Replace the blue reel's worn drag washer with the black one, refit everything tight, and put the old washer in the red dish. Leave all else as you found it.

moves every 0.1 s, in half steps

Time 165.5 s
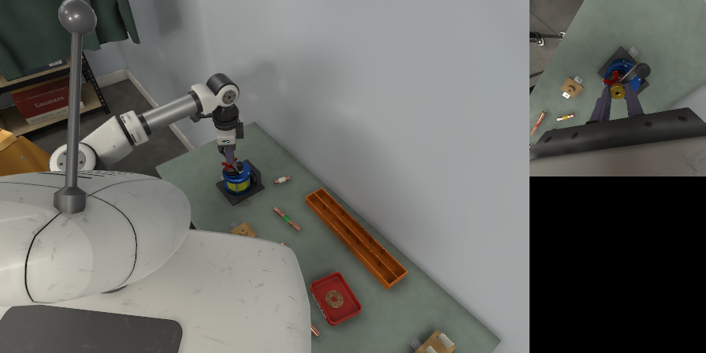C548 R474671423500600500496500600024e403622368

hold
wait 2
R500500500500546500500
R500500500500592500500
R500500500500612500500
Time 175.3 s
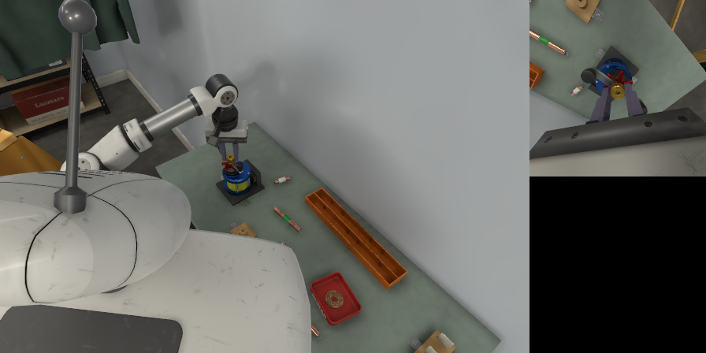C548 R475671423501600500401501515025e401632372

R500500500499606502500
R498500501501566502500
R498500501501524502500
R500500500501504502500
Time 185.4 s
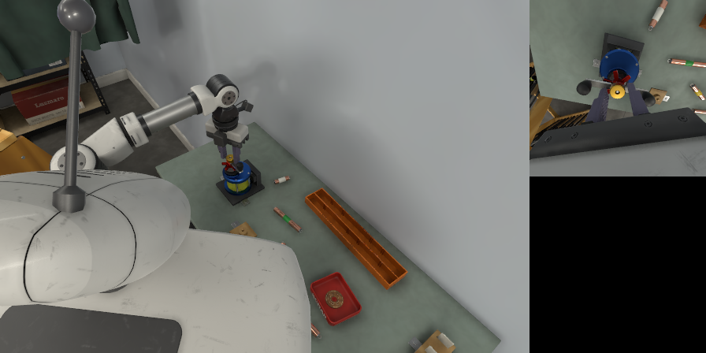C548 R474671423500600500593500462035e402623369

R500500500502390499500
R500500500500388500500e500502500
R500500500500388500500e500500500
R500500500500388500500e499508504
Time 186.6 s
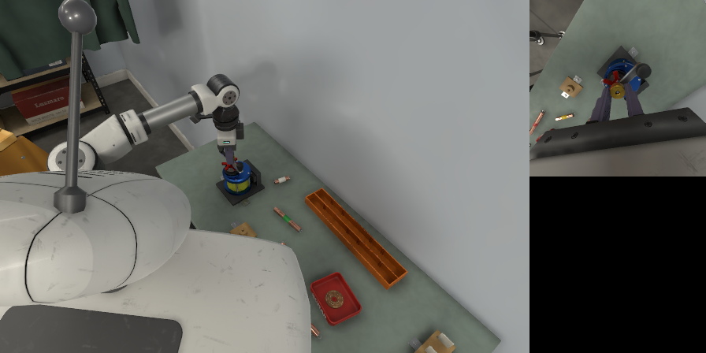C548 R474671423500600500495500600024e403620367

hold
hold
hold
R500502500500546500500
R500502500500590500500e492538517
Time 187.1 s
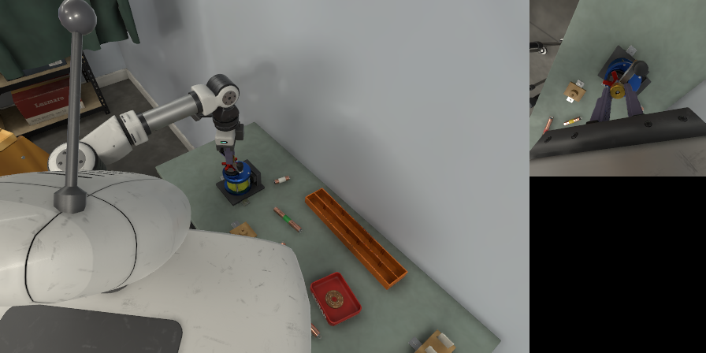C548 R474671423500600500517500599024e403621367

R500502500500610500500
R500502500500612500500
R500500500498610501500
R500500500499610502500
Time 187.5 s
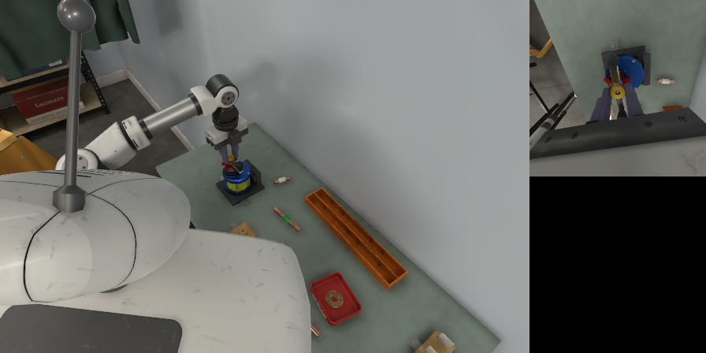C548 R475671423500600500583500556024e402629371

R500500500501610502500
R500500500500610500500e501506502
R500500500498610501500
R500500500499610502500e499496498
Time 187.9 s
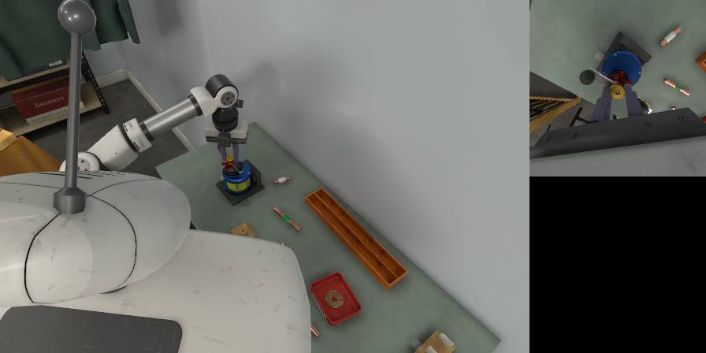C548 R475671423500600500598500479024e401632372

R500500500501610502500e500498500
R500500500501610502500e501504502
R500500500501612502500e502496499
R500500500501612502500
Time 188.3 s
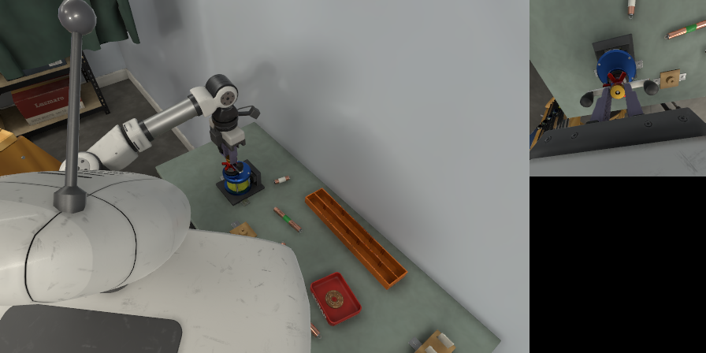C548 R475671423501600500551500414024e401632372

R500502500501610502500e501492498
R500500500501610502500e502494499
R500500500501610502500e501502502
R500500500501610502500e499496498
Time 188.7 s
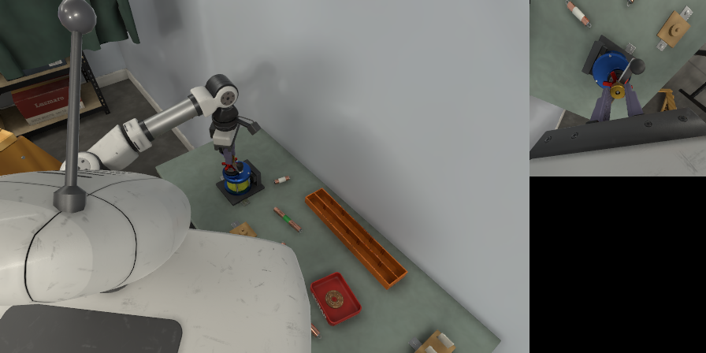C548 R475671423500600500473500404024e402633372

R500500500500610500500
R500500500501610502500e501492498
R500500500501610502500e502494499
R500500500501604502500
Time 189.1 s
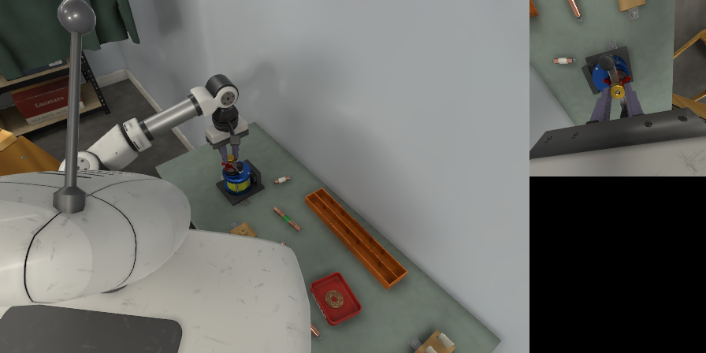C548 R475671423500600500412500453024e402632372

R500500500498576501500e502498501
R500500500498546501500e502480493
R500500500501530502500
R500500500501526502500
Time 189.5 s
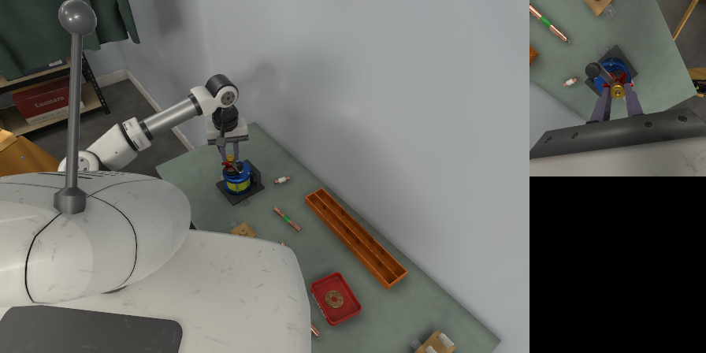C548 R475671423500600500401500486024e402631372

R500500500500524500500
R500500500500524500500
R500500500501526502500
R500500500501526502500
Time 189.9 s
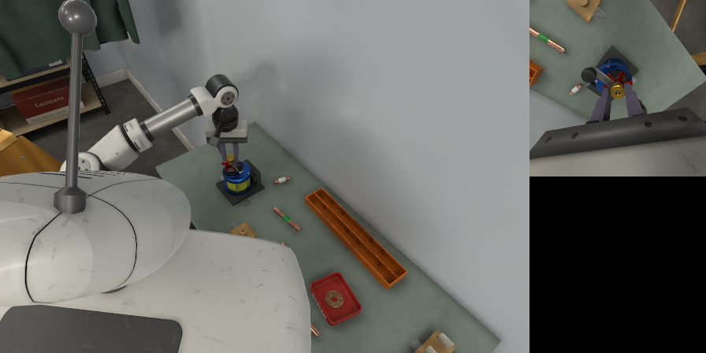C548 R475671423500600500400500504024e402633372

R500500500500526500500
R500500500498526501500
R500500500498526501500e501500502
R500500500500526500500e501486496
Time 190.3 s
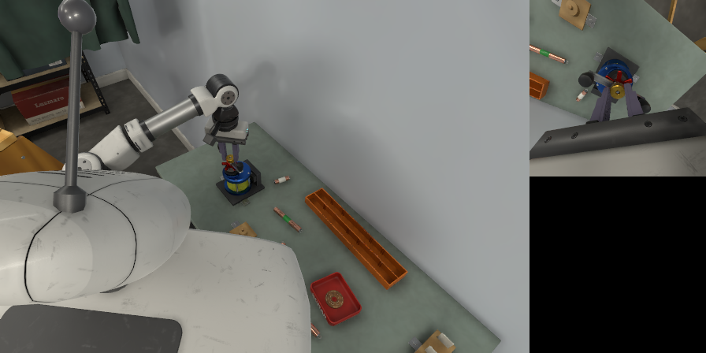C548 R475671423500600499402500521024e402634373

R500500500500494500500e500502500
R500500500500484500500
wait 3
R500500500500496500511
hold
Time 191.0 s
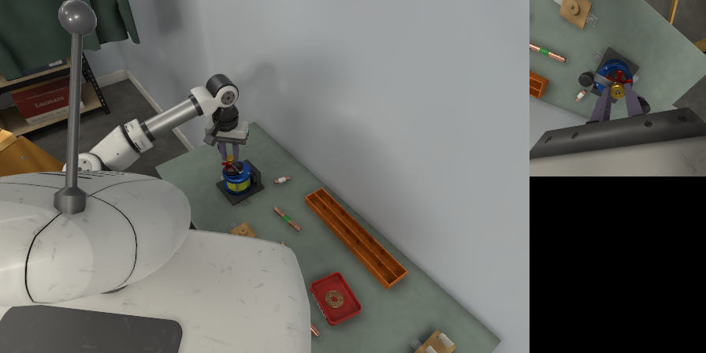C548 R475671423500600499402500518024e402634373

hold
hold
hold
hold
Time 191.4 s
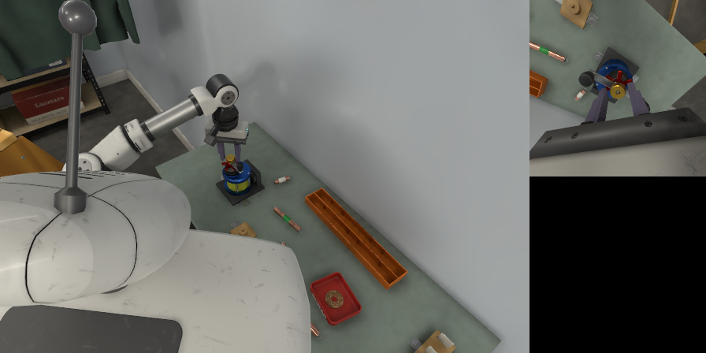C548 R475671423500600499401500516035e402634373

hold
hold
R500486500
R500468500502500499500
R500452500510494499500
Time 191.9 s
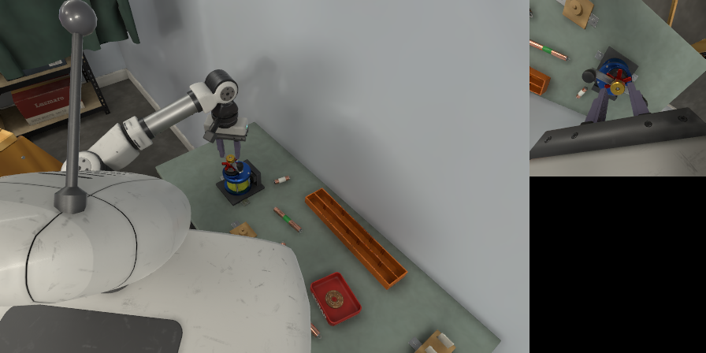C548 R475667423500600501401500516035e402632373

R499442498520486497500
R500438492528480495500
R498440484530480494500
R497446474529480492500
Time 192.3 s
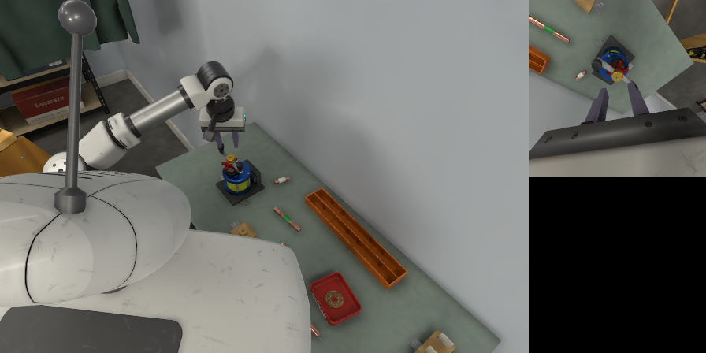C548 R474654421502598521400502502035e399626366

R495452466530480490500
R495462456530480490500
R493468448529480491500
R493476440526482489500
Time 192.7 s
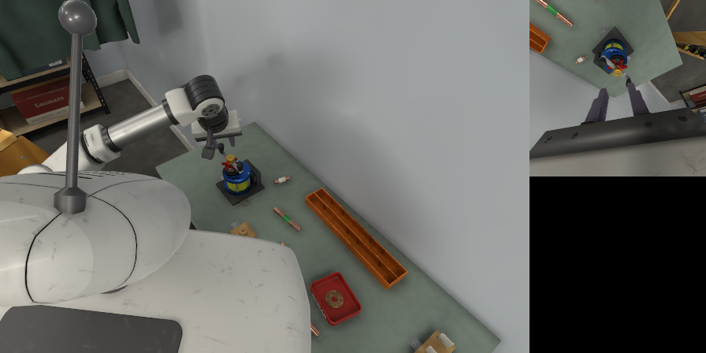C548 R473646411505591542401511488035e392622355

R492484438526484487500
R493492448520488491500
R495496464513492495500
R497498482505496497500
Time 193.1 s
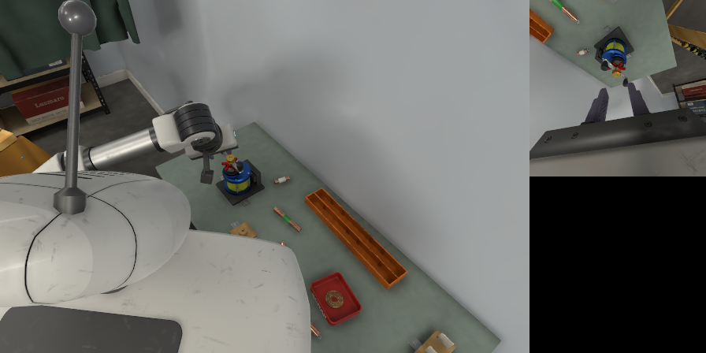C548 R472644401506584555403518482035e386623345

R498500494
hold
hold
hold
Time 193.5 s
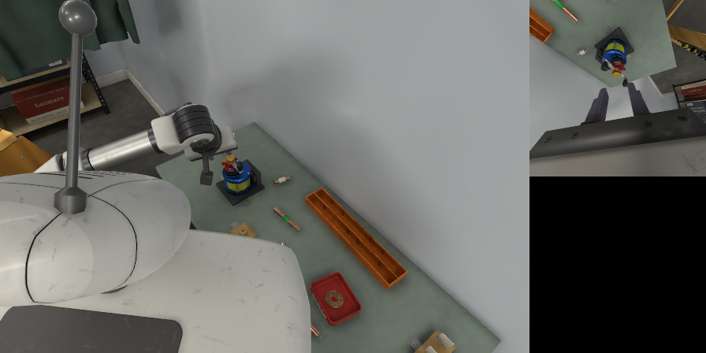C548 R472644400506584554403519482035e385623344

hold
hold
hold
hold
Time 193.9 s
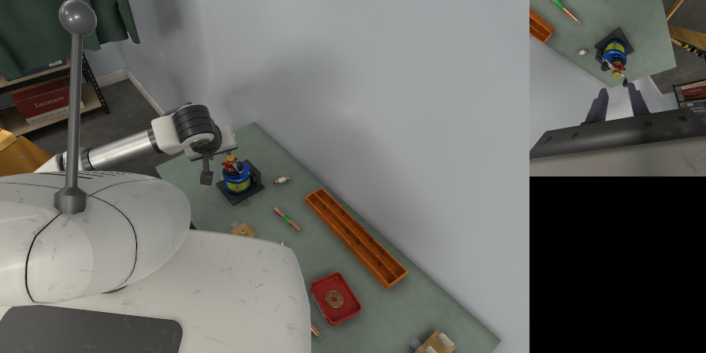C548 R472644400506584554403519482035e385623344

done
